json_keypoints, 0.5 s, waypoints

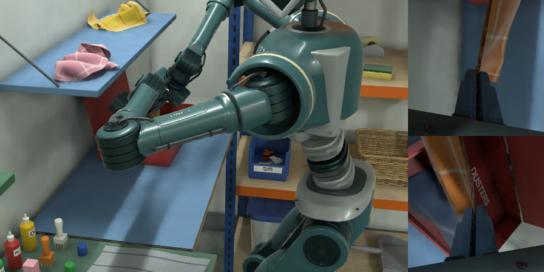R 498 -109 164, 61 -17 -78, 79 1 62, 3. L 493 112 167, 61 -18 -77, -78 0 -62, 3. Base. Camera -263 1272 799, 36 -83 -42, -92 -40 0
{"right": {"points": [424.7, -88.5, 256.7, 488.6, -109.0, 156.6, 506.6, -108.7, 170.6]}, "left": {"points": [420.0, 133.5, 259.6, 484.3, 112.5, 159.8, 502.6, 112.5, 174.3]}, "base": [0.0, 0.0, 0.000]}

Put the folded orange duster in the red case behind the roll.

{"right": {"points": [530.8, -252.6, 238.9, 600.0, -266.3, 141.0, 618.8, -262.5, 156.9]}, "left": {"points": [476.2, -49.4, 248.3, 553.4, -55.9, 155.7, 571.1, -52.5, 173.8]}, "base": [-0.1, 0.0, 0.000]}
